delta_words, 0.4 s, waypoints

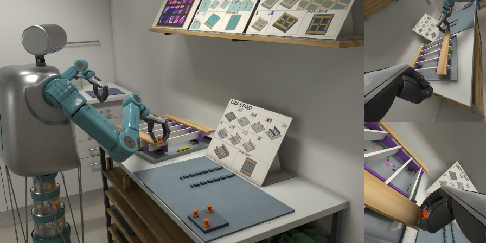R -120 579 1680, 12 99 -10, 93 -7 37, 26, tips 15 25 124, 22 66 125, 4 66 125. L -464 474 2061, 0 100 0, -99 0 15, 0, tips 15 -44 123, 23 -49 125, 5 -49 124. Base. Camera 687, -1 28 96, 100 2 0

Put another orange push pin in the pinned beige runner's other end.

R up 1 open 2t500500500i500501500m500501500 L right 0t503485494i497511495m499504498 B500500500
